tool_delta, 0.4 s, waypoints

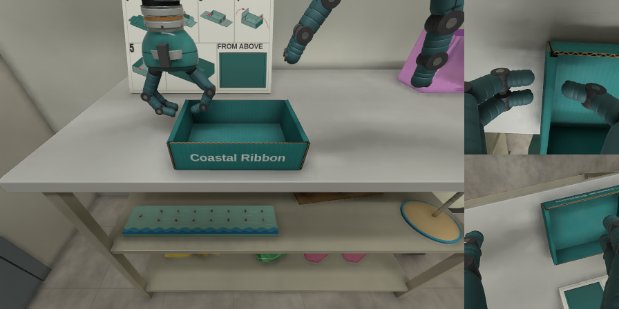R 142 58 234, -15 99 0, -98 -15 14, 126, tips 0 -75 146, 12 74 147, -12 74 147. L -103 190 358, -1 100 2, 100 1 0, 27, tips 0 29 131, 12 -15 131, -12 -16 131. Base. Head 0 40. Camera 1037, 0 64 77, 100 0 0

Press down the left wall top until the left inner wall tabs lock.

R505490495500501500500t500500499i500500500m500500500 L471480440500499500528t500509507i500476509m500477509 B500500500
